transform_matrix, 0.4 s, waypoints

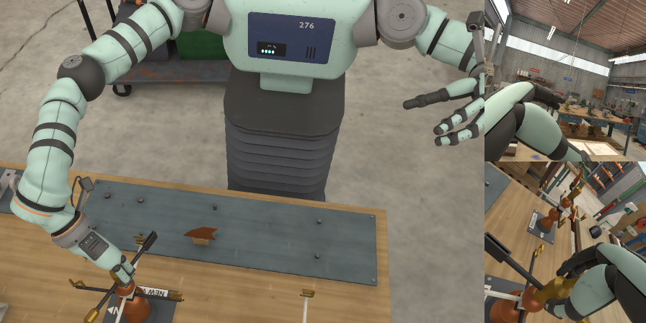R 631 -258 218, 0 0 -100, 44 90 0, 30, tips 12 18 104, 20 61 105, 5 61 105. L 506 195 565, 34 -89 -29, -88 -20 -42, 81, tips 13 10 103, 18 -89 104, 3 -89 105. Base. Camera 943 23 997, -61 -9 -79, -15 99 0
right matrix: -0.896 0.443 -0.004 0.631 0.443 0.896 0.002 -0.258 0.005 0.000 -1.000 0.218; gripper: 0.030; thumb: 0.012 0.018 0.104; index: 0.020 0.061 0.105; middle: 0.005 0.061 0.105
left matrix: -0.316 -0.885 0.343 0.506 -0.402 -0.203 -0.893 0.195 0.859 -0.420 -0.292 0.565; gripper: 0.081; thumb: 0.013 0.010 0.103; index: 0.018 -0.089 0.104; middle: 0.003 -0.089 0.105
base: 0.000 0.000 0.000

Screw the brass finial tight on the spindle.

right matrix: -0.957 0.289 -0.005 0.631 0.289 0.957 -0.001 -0.256 0.005 -0.003 -1.000 0.219; gripper: 0.029; thumb: 0.013 0.018 0.104
left matrix: -0.315 -0.885 0.343 0.505 -0.402 -0.203 -0.893 0.197 0.860 -0.419 -0.292 0.565
